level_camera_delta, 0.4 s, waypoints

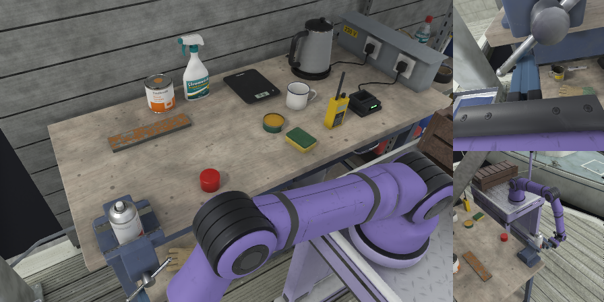R -210 843 345, -48 -1 88, 88 1 48, 0. Camera 1737, 0 70 71, 100 0 0

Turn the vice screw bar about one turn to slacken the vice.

R474439484500499500501
